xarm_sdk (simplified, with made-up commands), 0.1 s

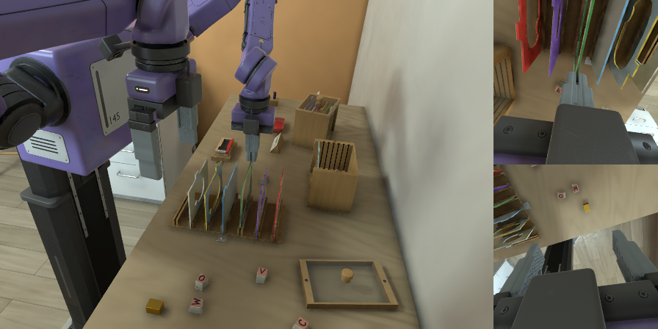R 361 -224 340, 0 0 -100, 0 -100 0, 94. L 383 101 160, 0 0 -100, -99 -15 0, 2. Base. Camera 597 -599 593, -26 80 -53, 94 33 4
right.set_servo_cartesian([361.2, -224.3, 340.2, -179.9, -0.1, 0.1])
right.set_gripper_position(850)
left.set_servo_cartesian([383.1, 101.4, 160.2, -179.8, 0.1, -81.2])
left.set_gripper_position(15)
base.move(0.0, 0.0, 0.0)

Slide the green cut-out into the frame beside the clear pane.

right.set_servo_cartesian([360.8, -224.5, 340.3, -179.9, -0.1, 0.1])
left.set_servo_cartesian([383.2, 101.6, 219.6, -179.9, 0.2, -81.3])
left.set_gripper_position(0)
